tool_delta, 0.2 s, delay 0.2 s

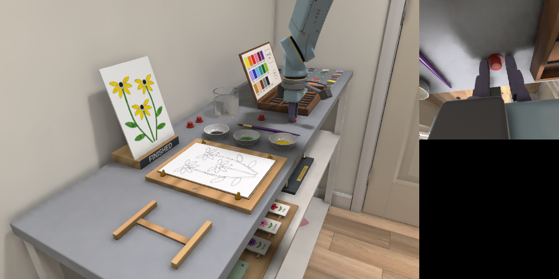R 224 338 823, 0 100 0, 49 0 87, 23. Camera 355, -2 44 90, 100 5 0

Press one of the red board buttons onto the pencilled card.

R500500500500500500477
